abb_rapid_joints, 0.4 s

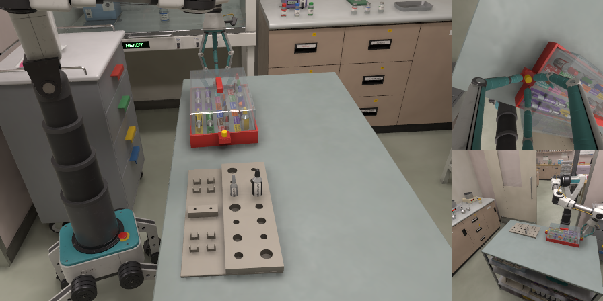R joints 83 8 -95 68 -97 94 -14, 532 34 79, -6 -21 -98, -26 -94 22, 26, tips 0 -18 200, 17 10 200, -17 10 200. Torso joints 464. Base. Camera 151 -1183 629, 26 78 -57, 94 -34 -4
MoveAbsJ [83.0,8.2,-95.3,68.1,-97.4,94.0,-13.6], vmax, fine, tool0;
g_MoveTo 25.9;
Set_thumb [0.0,-18.2,199.6];
Set_index [16.8,10.1,200.0];
Set_middle [-17.3,10.5,199.7];
Set_torso [463.9];
Set_base [0.0,0.0,0.0];

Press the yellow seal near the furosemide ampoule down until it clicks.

MoveAbsJ [83.3,8.8,-94.9,68.7,-97.1,93.9,-13.5], vmax, fine, tool0;
g_MoveTo 23.4;
Set_thumb [0.0,-17.1,199.7];
Set_index [15.1,8.8,199.3];
Set_middle [-14.4,8.6,199.7];
Set_base [0.0,-0.1,0.0];
